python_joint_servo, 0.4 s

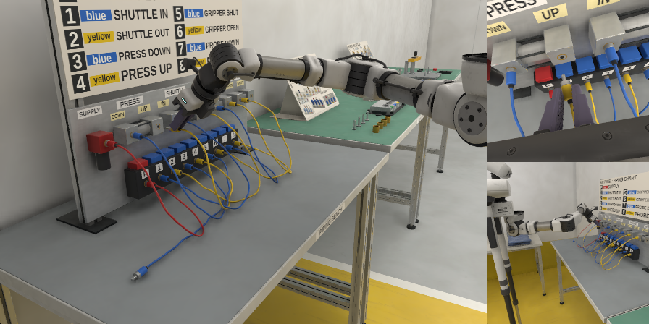R joints 37 93 -80 94 -124 75 60, 924 90 229, 70 0 -71, -1 -100 0, 14. Torso joints 681. Base. Camera 231 880 488, 50 -80 -33, -85 -53 -3
arm.servo_j([0.649, 1.629, -1.402, 1.641, -2.159, 1.317, 1.046])
arm.gripper.move(0.014)
torso.move(0.681)
base.move(0.000, 0.000, 0.000)

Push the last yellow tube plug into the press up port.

arm.servo_j([0.611, 1.624, -1.410, 1.552, -2.168, 1.277, 1.005])
arm.gripper.move(0.000)
